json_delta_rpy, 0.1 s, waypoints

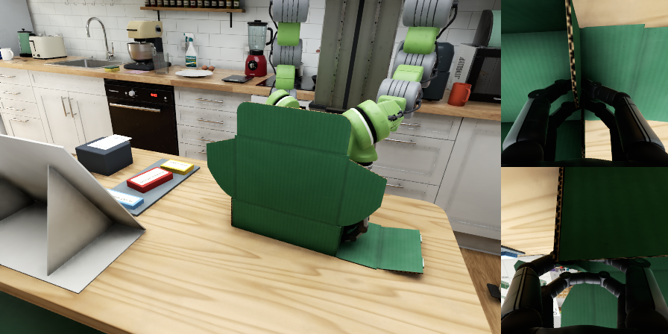R 544 -120 927, 76 -5 -65, 8 100 1, 5, tips 18 -12 129, 18 10 129, -18 6 128, -18 -5 129. L 538 123 878, 1 0 -100, 5 100 0, 0, tips 18 0 144, 18 -14 145, -18 -8 144, -18 6 143. Base. Camera 1143 163 1309, -82 -37 -44, -43 90 3

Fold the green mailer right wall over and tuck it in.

{"right": {"position": {"x": -2.3, "y": -1.5, "z": -14.3}, "rotation": {"roll": 0.1, "pitch": 1.7, "yaw": -0.6}, "grip": 0.00, "thumb": {"thumb_x": 0.0, "thumb_y": 5.4, "thumb_z": -1.4}, "index": {"index_x": 0.0, "index_y": -7.6, "index_z": -1.8}, "middle": {"middle_x": 0.0, "middle_y": -4.4, "middle_z": -1.7}, "ring": {"ring_x": 0.0, "ring_y": 4.4, "ring_z": -1.4}}, "left": {"position": {"x": 0.6, "y": -0.2, "z": -2.0}, "rotation": {"roll": 0.1, "pitch": 0.2, "yaw": 0.0}, "thumb": {"thumb_x": 0.0, "thumb_y": -10.9, "thumb_z": -6.3}, "index": {"index_x": 0.0, "index_y": 13.1, "index_z": -4.9}, "middle": {"middle_x": 0.0, "middle_y": 13.0, "middle_z": -6.0}, "ring": {"ring_x": 0.0, "ring_y": -13.7, "ring_z": -6.8}}, "base": {"forward": -0.2, "left": -0.2, "turn_left": 0.0}}
